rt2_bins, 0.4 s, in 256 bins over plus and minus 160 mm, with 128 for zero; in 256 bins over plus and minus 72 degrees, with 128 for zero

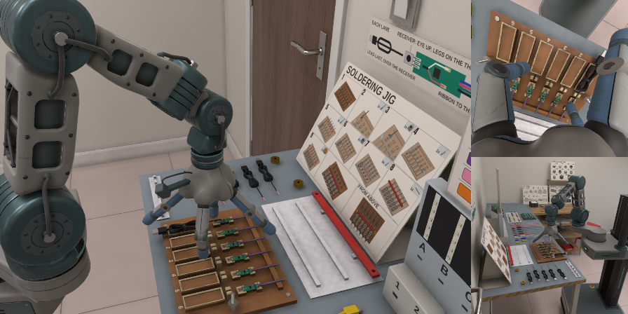R 438 51 874, -4 -5 -100, 18 98 -6, 105, tips 0 -60 158, 124 0 138, 0 64 158, -124 0 138. Base. Camera 454 -601 1459, 5 84 -53, 100 -7 -2

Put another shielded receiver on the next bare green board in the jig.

0 107 157 123 129 124 138 145 128 140 118 128 128 128 128 117 128 128 128 128 128 128 128
